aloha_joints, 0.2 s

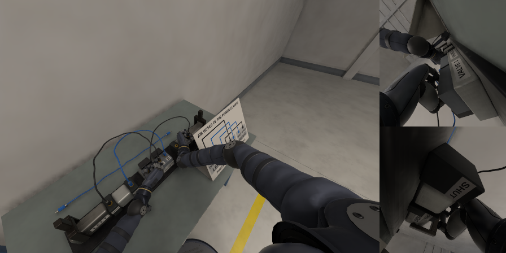R joints 57 7 -118 47 -22 -72 53, 690 -180 98, 61 -79 -9, 79 61 6, 1, tips 17 36 104, 20 59 109, 7 45 63, -10 43 56, -22 41 51. L joints 1 16 -38 84 -139 -17 70, 539 66 99, 99 16 -6, -17 98 -9, 2, tips 15 -34 106, 18 -57 108, 7 -45 63, -11 -43 56, -22 -41 51. Torso joints 882. Base. Camera 122 -22 746, 68 -19 -71, -27 -96 0
[0.014, 0.281, -0.659, 1.473, -2.419, -0.291, 1.217, 0.02, 0.015, -0.034, 0.106, 0.018, -0.057, 0.108, 0.007, -0.045, 0.063, -0.011, -0.043, 0.056, -0.022, -0.041, 0.051, 0.987, 0.124, -2.067, 0.813, -0.391, -1.256, 0.920, 0.01, 0.017, 0.036, 0.104, 0.020, 0.059, 0.109, 0.007, 0.045, 0.063, -0.010, 0.043, 0.056, -0.022, 0.041, 0.051, 0.882, 0.000, 0.000, 0.000]

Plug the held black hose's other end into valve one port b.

[0.025, 0.287, -0.673, 1.442, -2.419, -0.300, 1.230, 0.00, 0.020, -0.050, 0.097, 0.022, -0.041, 0.098, 0.007, -0.045, 0.063, -0.011, -0.044, 0.056, -0.022, -0.041, 0.052, 0.968, 0.106, -2.072, 0.765, -0.390, -1.227, 0.930, 0.00, 0.019, 0.048, 0.098, 0.021, 0.043, 0.097, 0.007, 0.045, 0.063, -0.010, 0.044, 0.055, -0.022, 0.041, 0.051, 0.881, 0.000, 0.000, 0.000]
